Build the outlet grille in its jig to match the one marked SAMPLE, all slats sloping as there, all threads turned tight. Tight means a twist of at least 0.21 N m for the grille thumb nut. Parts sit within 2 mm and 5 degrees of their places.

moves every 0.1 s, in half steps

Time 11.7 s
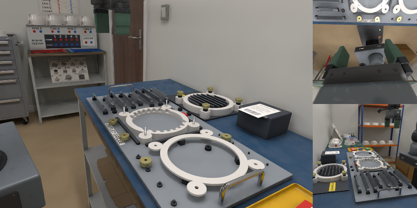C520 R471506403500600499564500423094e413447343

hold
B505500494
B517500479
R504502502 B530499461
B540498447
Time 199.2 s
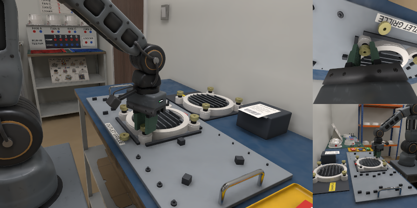C520 R495568385499600500426499567026e435470351

R500500500498522501500
hold
hold
hold
hold
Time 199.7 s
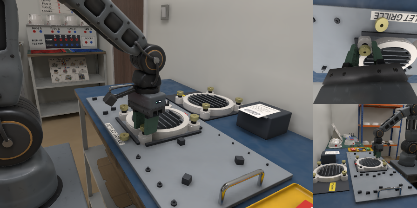C520 R495568385498600499433499574035e435470351

hold
R500500500500492500500
R500500500500454500500
R500500500500412500500
R500500500503390500500
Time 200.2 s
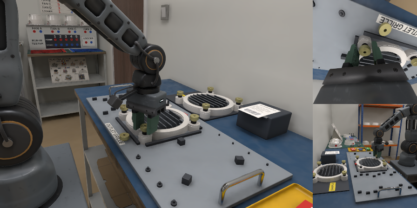C520 R495568385498600499417499556035e435470351

R500498500503388500500
R500498500501388502500
R500500500501386502500
R502502499503386500500
R502500499503388500500
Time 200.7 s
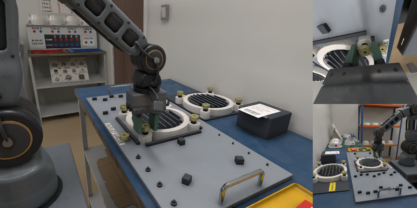C520 R495568385498600499417498444035e435470351

R500500500501388502500
R500500500500388500500
R500500500502388499500
R500500500503388500500
R500500500501388502500
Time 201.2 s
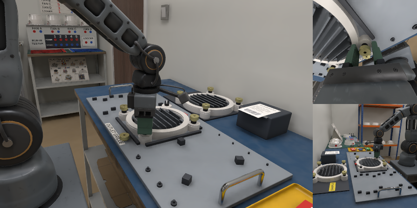C520 R495568385498600499509500400035e435470351

R500500500501388502500
R500500500501386502500
R500500500503386500500
R500500500503388500500
R500500500502388499500
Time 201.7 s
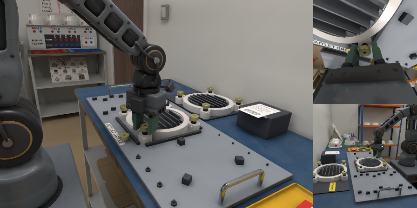C520 R495568385498600500592502460035e435470351

R500500500500388500500
R500500500501388502500
R500500500501388502500
R500500500503394500465
R500498500502434499500
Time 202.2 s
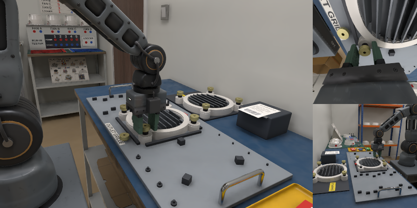C520 R495568385498600499586502552035e435470351

R500498500500478500500
R500500500
hold
hold
hold
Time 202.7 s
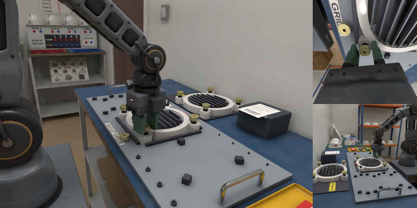C520 R495568385498600499574502567035e435470351

hold
hold
R500500500
hold
hold
R500500500500548500500
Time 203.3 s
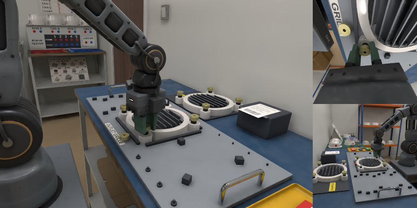C520 R495568385498600499577502564026e435470351

R500502500499596498500
R500502500497612500500
R500502500497614500500
R500502500497614500500
R500502500497614500500
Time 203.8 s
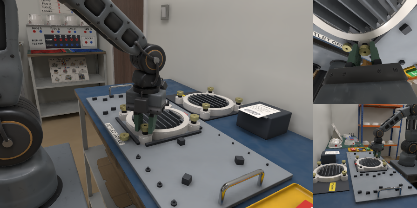C520 R495568385498600499593501463026e435470351

R500502500497614500500
R500502500497614500500
R500502500499616498500
R500502500499616498500
R500502500497614500500
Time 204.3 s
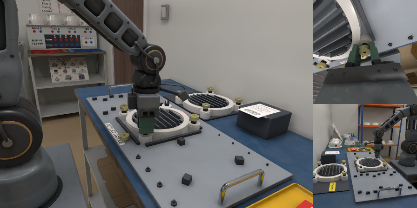C520 R495568385498600500510500400026e435470351

R500502500497614500500
R500502500497614500500
R500502500497614500500
R500502500497614500500
R500502500497606500500
